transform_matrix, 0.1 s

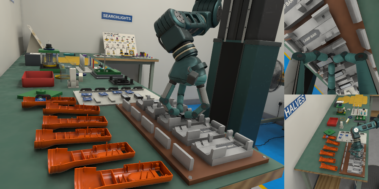R 251 193 30, 4 0 -100, 56 -83 2, 18, tips 0 -20 137, 12 7 135, -16 9 137. Base. Camera 537 634 225, -35 -90 -27, -94 34 8
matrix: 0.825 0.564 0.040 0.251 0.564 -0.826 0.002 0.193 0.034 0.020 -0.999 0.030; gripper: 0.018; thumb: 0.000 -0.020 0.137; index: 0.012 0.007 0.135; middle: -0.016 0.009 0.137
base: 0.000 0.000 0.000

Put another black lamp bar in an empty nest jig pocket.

matrix: 0.823 0.565 0.047 0.250 0.566 -0.824 0.005 0.192 0.041 0.023 -0.999 0.021; gripper: 0.003; thumb: 0.000 -0.016 0.134; index: 0.010 0.006 0.133; middle: -0.011 0.005 0.133
